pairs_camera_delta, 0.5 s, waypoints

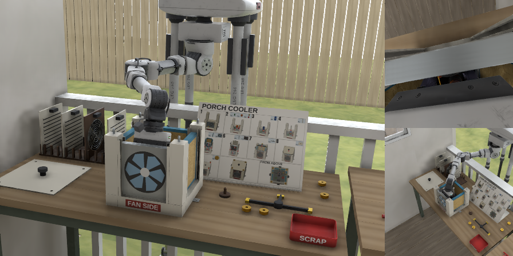R -139 130 1402, -10 99 4, -96 -11 25, 51. Base. Camera 658, 3 -96 -29

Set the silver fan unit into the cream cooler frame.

position x=+0 y=-2 z=-1 grip=+15 | base forward=+0 left=+0 turn_left=+0.0
